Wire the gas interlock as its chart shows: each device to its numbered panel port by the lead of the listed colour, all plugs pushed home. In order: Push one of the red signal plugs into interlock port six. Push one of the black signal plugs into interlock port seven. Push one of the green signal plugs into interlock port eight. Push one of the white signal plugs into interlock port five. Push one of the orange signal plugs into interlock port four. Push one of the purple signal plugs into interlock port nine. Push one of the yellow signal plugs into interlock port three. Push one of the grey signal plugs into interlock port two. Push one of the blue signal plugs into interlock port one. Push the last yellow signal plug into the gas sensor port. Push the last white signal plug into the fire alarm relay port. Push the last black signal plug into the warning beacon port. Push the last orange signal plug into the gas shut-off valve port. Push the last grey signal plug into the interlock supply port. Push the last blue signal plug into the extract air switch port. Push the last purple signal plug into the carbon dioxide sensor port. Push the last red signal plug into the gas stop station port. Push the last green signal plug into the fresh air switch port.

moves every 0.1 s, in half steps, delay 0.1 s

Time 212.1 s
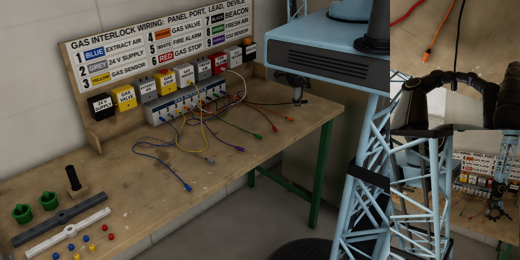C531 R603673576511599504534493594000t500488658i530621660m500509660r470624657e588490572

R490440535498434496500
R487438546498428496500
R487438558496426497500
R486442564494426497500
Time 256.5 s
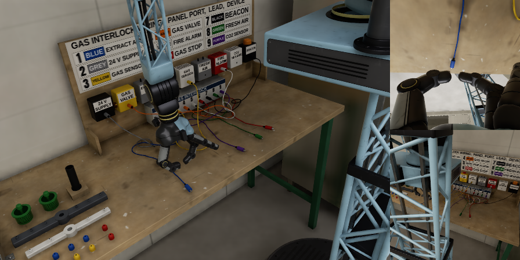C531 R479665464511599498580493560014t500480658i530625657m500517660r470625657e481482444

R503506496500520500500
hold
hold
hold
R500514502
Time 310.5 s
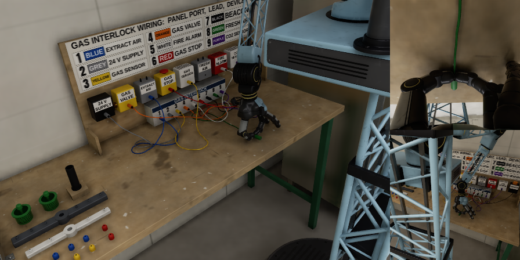C531 R548687533511599498577493563000t500486657i530614665m500509659r470614665e566511573

Ri500493505r500493504
R500496500t500503499i500496502r500498502
R500492500i500499500r500502499
R498484500i500502498r500505497
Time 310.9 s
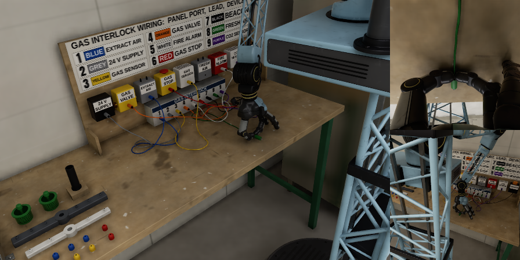C531 R548687533511599499577492563000t500486658i530609669m500509660r470606670e566511573

R500476500i500505497r500505497
R500468498i500503499r500503498
R500466498r500501500
R500470500i500499501r500499501
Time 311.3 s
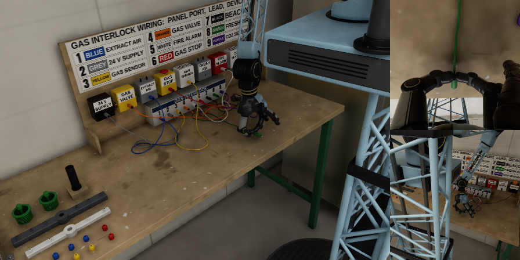C531 R548682533511599498577493563000t500486658i530612667m500509660r470611667e566506572

R500480500e500478496
R500488500e498488496
Rt500504498i500497502m500494497r500497502e498494498
Ri500496502r500496502
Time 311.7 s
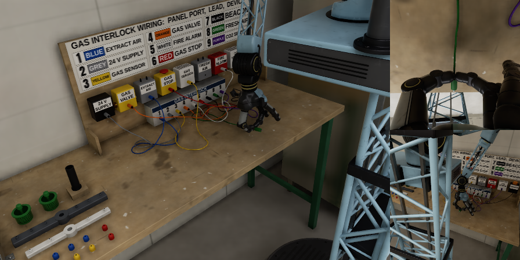C531 R548677533511599498577493563000t500487658i530611668m500509660r470611668e566501571

Rt500505498i500495503m500493496r500495503
Ri500494503m500492495r500494503
Ri500512492r500512492
Rt500505497i500512492r500512492
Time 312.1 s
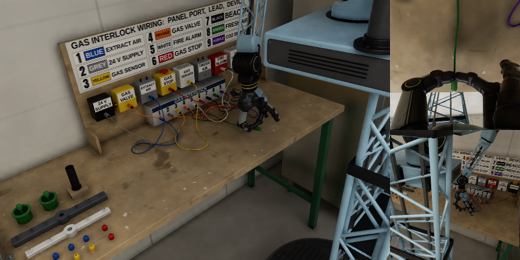C531 R548677533511599498577493563000t500487658i530606671m500509660r470606671e565501571

Ri500512492r500512492
Ri500510492r500510492
Ri500509492r500509492
hold
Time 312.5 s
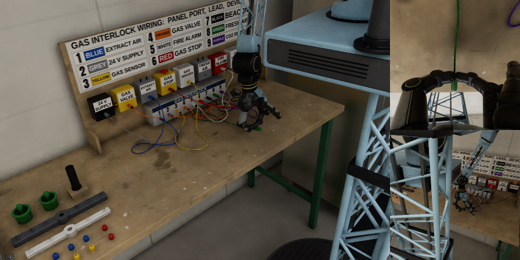C531 R548677533511599498577493563000t500487658i530619662m500509660r470619662e565501571

Ri500504496r500504496
hold
hold
hold
R500488502500488498500
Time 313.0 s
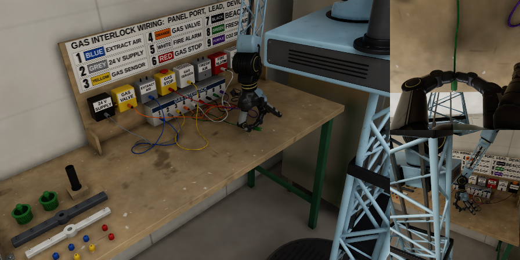C531 R548677533511599498577493563000t500487658i530626655m500509660r470624658e565501571

R498476504500474498500e470468484
R493464509502458498500
R494458515502448498500
R489450526500438496500
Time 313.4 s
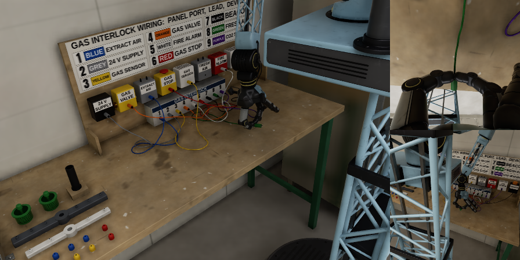C531 R548673534512599501565492575000t500487658i530626655m500509660r470624657e560495568

R486446532499432494500
R482444536499428492500
R483446540499428492500
R482450547497428492500
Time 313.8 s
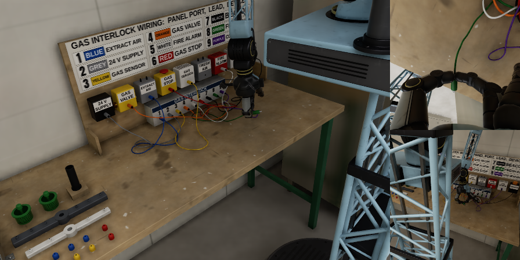C531 R545662541513599506521491597000t500487658i530626655m500509660r470624657e543479555

R480454551495430493500
R479456555495430495500
R477458559496428497500
R479464561494430497500
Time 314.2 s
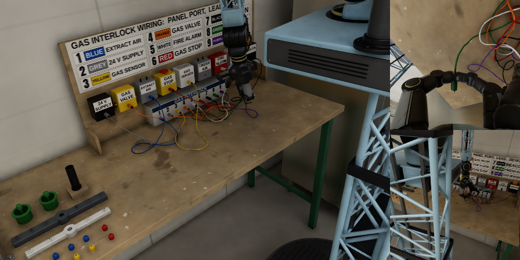C531 R540652551513599510469494595000t500487658i530626655m500509660r470624657e528468538

R480466565494430499500
R476470565494430503500
R478474567493430505500
R480480567493430507500
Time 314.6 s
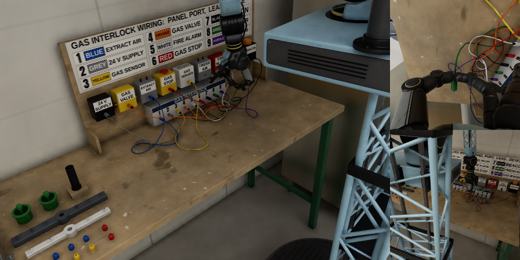C531 R535644565507599511425498566000t500487658i530626655m500509660r470624657e529462535

R476484565495430509500
R476488565495430509500
R476492565495430511500e585508554
R476498563495430513500e590518560
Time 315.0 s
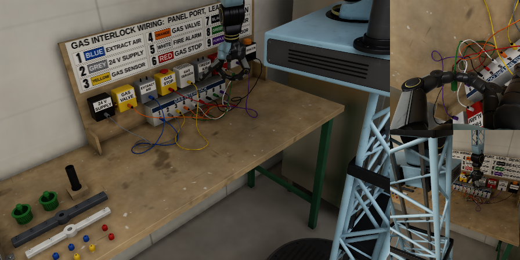C531 R530641578498600507402497519000t500487657i530626655m500509660r470625657e542460544

R479502561495430513500e590526560
R477508557495430513500e584536558
R476514553495432511500e577546555
R478520549497434508500e565552551
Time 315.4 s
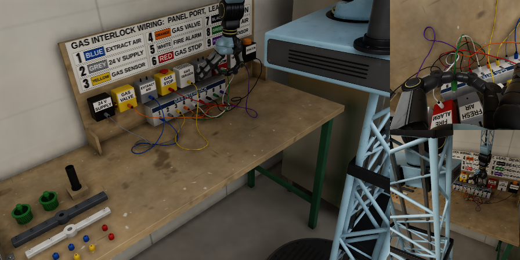C531 R524641591489599500406489467000t500487657i530626655m500509660r470625657e559465555

R479524543497440508500e549554542
R480530537499460506500e528554533
R482532532500480504500e511550525
R481528523e498536514
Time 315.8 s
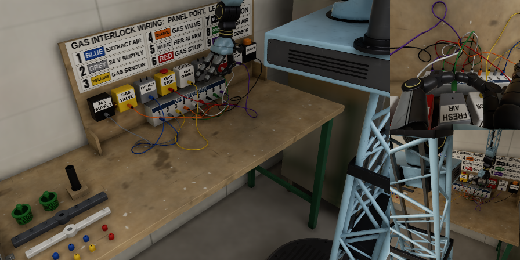C531 R520646600486599492428484432000t500487657i530626655m500509660r470625657e568477564

R482518514e491524507
R487512508e492514503
R491508507e494512503
R494506503500500502500e496508502
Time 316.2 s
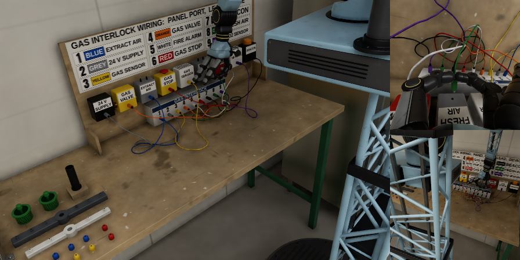C531 R516651604485599492430484430000t500487657i530626655m500509660r470625657e567483566

R496504500
hold
R500502500
hold
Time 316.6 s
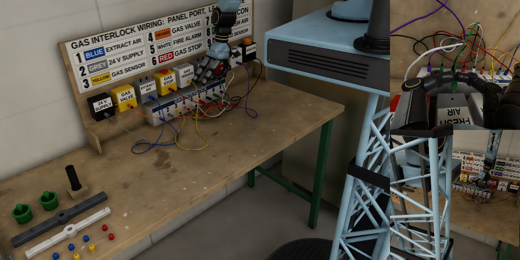C531 R515652605484598492430483430000t500487657i530626655m500509660r470625657e567484566

hold
R500498500
hold
R498500502
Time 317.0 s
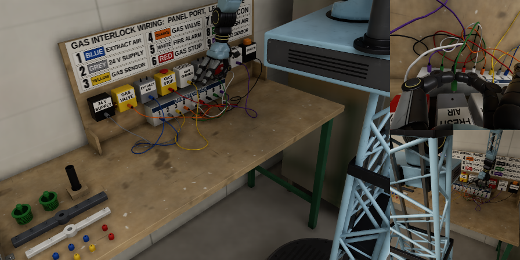C531 R515652605484598492430483430000t500487657i530626655m500509660r470625657e567484566

R495502507
R488502514
R482502520
R479504523
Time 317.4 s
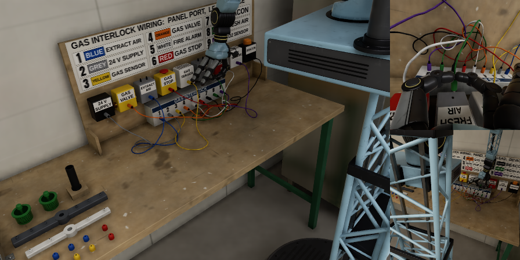C531 R514652607484598492430483430000t500487657i530626655m500509660r470625657e566485567

R481506523
R484506516
R489504511
R493504507
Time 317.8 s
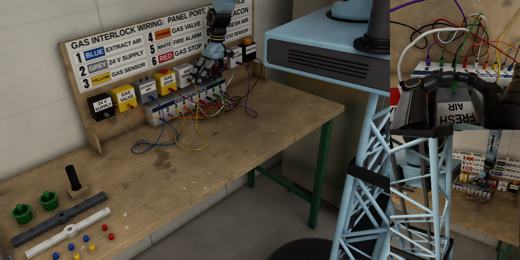C531 R510654611484598492430483430000t500487657i530626655m500509660r470625657e564489567

R495504505
R495504505
hold
R496500502
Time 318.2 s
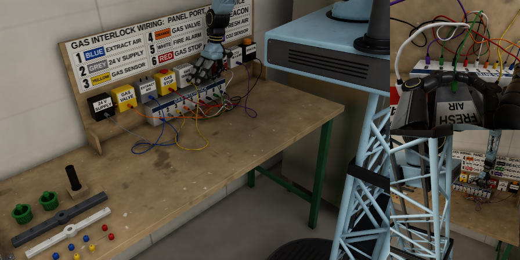C531 R509655612484598492430483430000t500487657i530626655m500509660r470625657e563491567

R496498502
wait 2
R496492502
R494486501
R494484499
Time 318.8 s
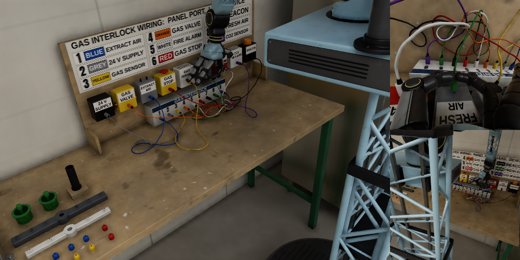C531 R509654612484598492430483430000t500487658i530626655m500509660r470625657e563490567

R492484501r500504496
R492488503
R493492507500498500500
R491494509
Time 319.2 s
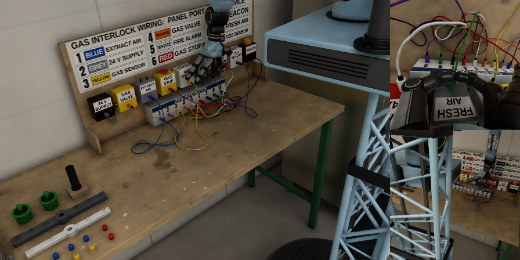C531 R508652611484598492430483430000t500487658i530626655m500509660r470626656e563489567

R488494514r500502498
R488494514
R488494516
R489496511
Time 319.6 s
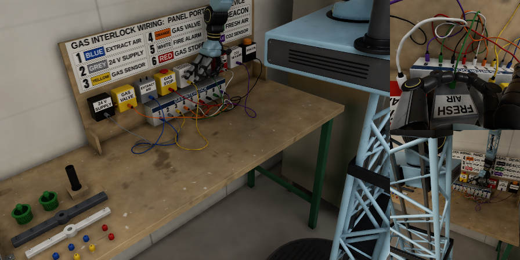C531 R507651612485598491431483430000t500487658i530626655m500509660r470627655e562489567

hold
hold
R497496504
R500496498
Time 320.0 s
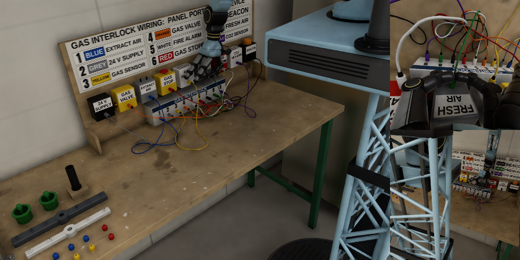C531 R507652612485598491431483430000t500487658i530626655m500509660r470627655e562490567

R502496498
hold
hold
R502498500500500500500t500498499i500499502m500505500r500498502
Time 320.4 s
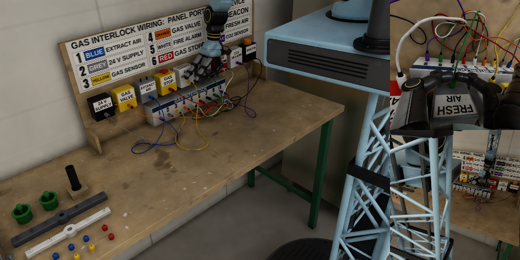C531 R507651612484598492431483430000t500487658i530626655m500509660r470627655e563489567

Rt500493499m500510500
Rt500489499m500515500
Rt500487500m500514500r500499501
Rt500490501m500509500
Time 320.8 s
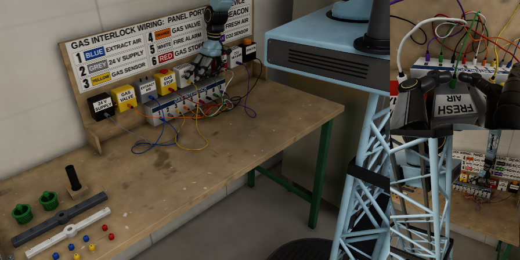C531 R507651612484598492431483430016t500480657i530624657m500519660r470625656e563489567

R498500498
Rt500497500
Rt500499500
hold
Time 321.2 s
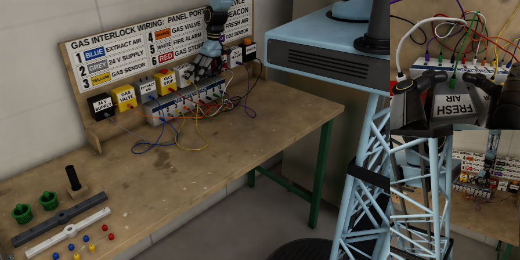C531 R507651612484598492431483430030t500472658i530624658m500526660r470625657e563489567

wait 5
R505492495
R514480486502500498500
R531468474503500496500
R552460461503500494500
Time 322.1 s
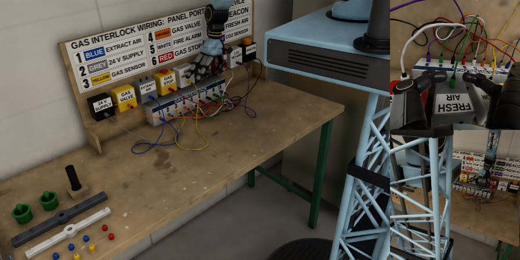C531 R509649610485599493431484430030t500472658i530624658m500526660r470625657e563486566

R573462457503500492500
R592470459503500492500
R604484461503500492500e522452483
R609496467503500492500
